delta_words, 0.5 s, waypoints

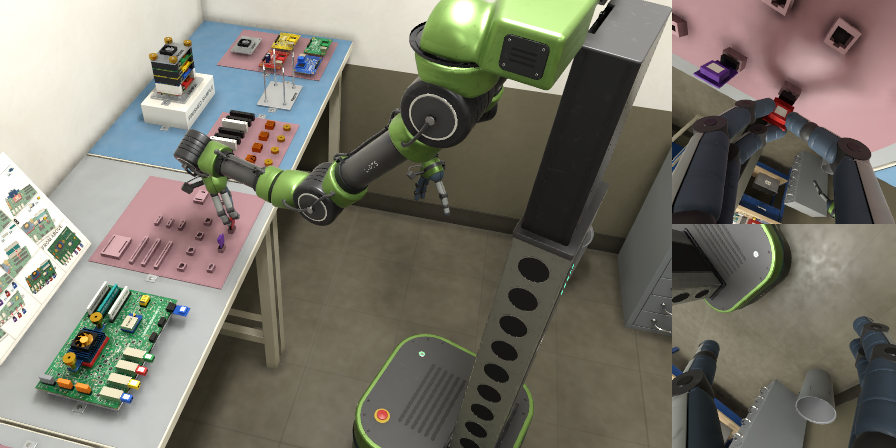R 336 1320 1461, 12 95 -29, -45 31 84, 126, tips 0 -75 146, 12 74 147, -12 74 147. L -242 1096 1153, 30 93 -20, -11 24 96, 2, tips 0 9 142, 12 -17 147, -12 -4 143. Base. Camera 2000, 1 70 72, 100 -2 0

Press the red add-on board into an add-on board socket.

R right 0 tipaway 0i500500500m500500500 L left 4 up 49 near 20 tipaway 1 tipleft 4 close 2t500475485i500533483m500512494 B500500500
